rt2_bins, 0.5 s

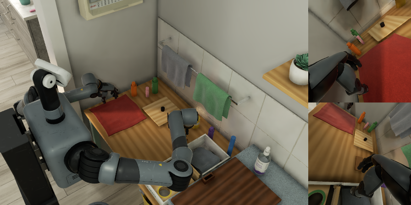R 590 -88 122, -7 -24 -97, 43 87 -25, 58, tips 17 9 124, 27 84 125, 6 85 125, -16 84 121. L 447 424 67, 0 5 -100, -99 -12 -1, 57, tips 17 -10 124, 27 -83 125, 6 -84 125, -16 -84 121. Base. Camera -88 -843 1354, 40 59 -70, 83 -56 0

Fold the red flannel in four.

0 95 213 122 146 119 61 100 128 128 128 128 128 128 128 128 128 128 128 128 138 135 118 132 127 104 102 128 128 128 128 128 128 128 128 128 128 128 128 128 128 128
